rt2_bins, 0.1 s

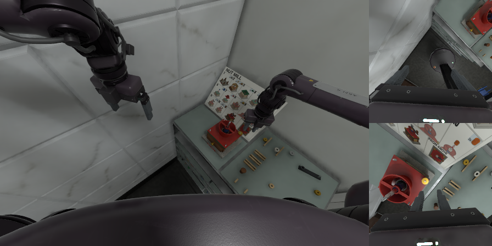R 466 -350 191, 0 0 -100, -24 -97 0, 33. L 394 149 441, 0 0 -100, -34 -94 0, 110. Base. Camera 129 -3 743, 57 -2 -82, -4 -100 0

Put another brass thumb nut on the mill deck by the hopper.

0 112 117 123 128 129 146 167 128 128 128 128 128 128 0 128 128 128
